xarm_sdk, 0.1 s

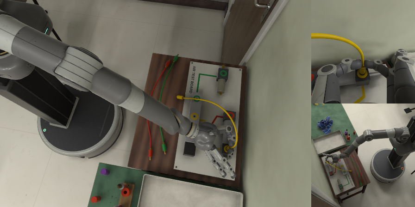R 954 -140 89, 94 -12 -32, -13 -99 0, 4, tips 0 -15 155, 30 102 174, 0 12 157, -30 103 173. Camera 714 -340 1008, -11 33 -94, 97 23 -3
arm.set_servo_cartesian([954.1, -139.6, 89.3, 179.8, -71.1, -7.1])
arm.set_gripper_position(20)
arm.move_thumb(0.0, -15.3, 155.3)
arm.move_index(30.3, 101.9, 174.0)
arm.move_middle(0.0, 11.6, 157.5)
arm.move_ring(-30.3, 103.1, 172.9)

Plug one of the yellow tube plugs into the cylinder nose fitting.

arm.set_servo_cartesian([954.0, -139.6, 62.1, 180.6, -70.3, -8.0])
arm.set_gripper_position(0)
arm.move_thumb(0.0, 0.0, 147.5)
arm.move_index(30.3, 107.8, 169.9)
arm.move_middle(0.0, -14.1, 141.4)
arm.move_ring(-30.3, 101.2, 173.9)
